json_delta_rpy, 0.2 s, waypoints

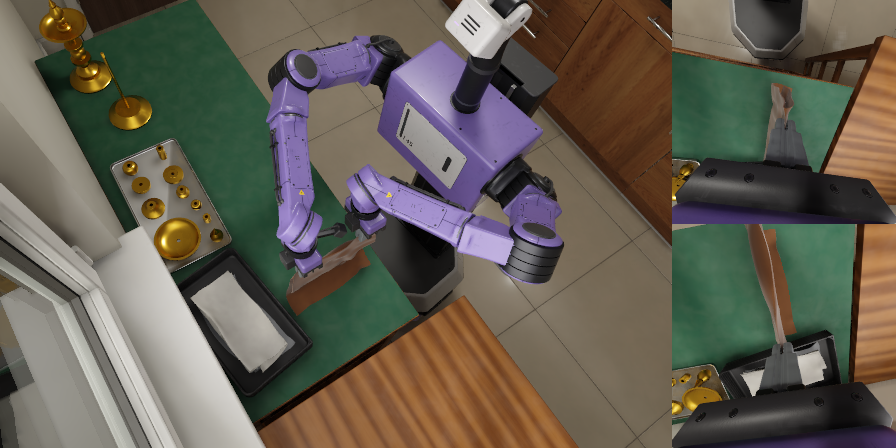R 538 27 187, 1 8 -100, 13 99 8, 2. L 371 47 185, 0 9 -100, 13 99 9, 2. Base. Camera 796 329 1335, -31 -27 -91, -76 65 7

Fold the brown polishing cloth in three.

{"right": {"position": {"x": -3.7, "y": -25.9, "z": -24.9}, "rotation": {"roll": 1.0, "pitch": 0.1, "yaw": 0.0}, "grip": 0.00}, "left": {"position": {"x": -3.3, "y": -25.9, "z": -24.5}, "rotation": {"roll": 1.0, "pitch": -0.4, "yaw": 0.0}, "grip": 0.01}}
